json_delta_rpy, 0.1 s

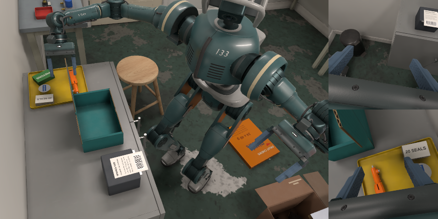R 500 -410 113, 32 52 -79, 86 -51 1, 78. L 325 399 258, 74 -20 -64, -37 -91 -15, 110. Base. Camera 855 423 906, -52 -41 -76, -71 70 11

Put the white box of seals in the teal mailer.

{"right": {"position": {"x": 20.1, "y": -5.0, "z": -3.1}, "rotation": {"roll": -1.1, "pitch": 0.6, "yaw": 0.0}}}
